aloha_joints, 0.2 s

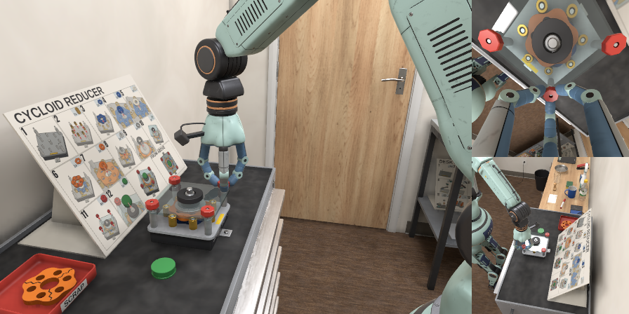R joints 29 19 103 3 53 43, 411 -226 1051, -1 0 -100, 29 -96 0, 18, tips 0 -17 146, 16 9 145, -15 8 146. Torso joints 304. Base. Camera 222 431 1380, 22 -90 -37, -97 -24 0
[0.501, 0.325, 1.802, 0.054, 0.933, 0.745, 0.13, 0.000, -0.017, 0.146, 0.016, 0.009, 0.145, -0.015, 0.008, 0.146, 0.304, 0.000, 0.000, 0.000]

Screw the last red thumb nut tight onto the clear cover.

[0.504, 0.327, 1.799, 0.064, 0.928, 1.198, 0.02, 0.001, 0.000, 0.137, -0.008, -0.004, 0.130, 0.007, -0.001, 0.133, 0.304, 0.000, 0.000, 0.000]
